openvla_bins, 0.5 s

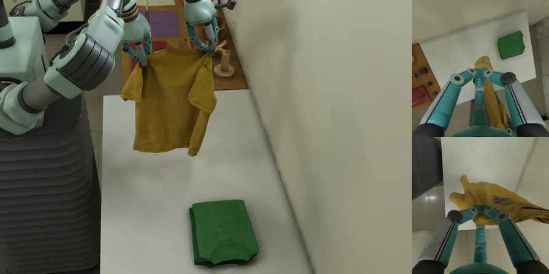R -180 -223 1256, 14 61 78, 97 6 -22, 0, tips 0 -6 148, 4 3 149, -10 6 148. L 14 -256 1263, 27 76 59, 34 49 -80, 0, tips 0 8 147, 3 -2 146, -6 -6 146. Base. Camera 1995, 6 -70 -71

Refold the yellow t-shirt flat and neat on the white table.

128 128 128 128 128 128 38 128 128 128 128 128 128 128 128 128 129 129 128 138 155 149 22 128 128 128 128 128 128 128 128 128 128 128 128
